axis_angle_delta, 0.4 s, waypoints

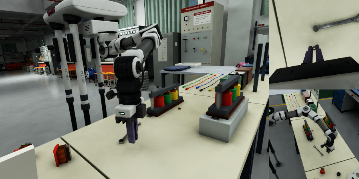R 755 -314 43, 0 0 -100, -35 93 0, 11. Base. Camera 1083 -609 312, -70 67 -25, 71 70 -7

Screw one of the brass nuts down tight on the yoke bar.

position: -4.3 9.0 4.6; rotation: -0.01 0.01 1.00 26.6; gripper: 0.0
base: 0.0 0.0 0.0
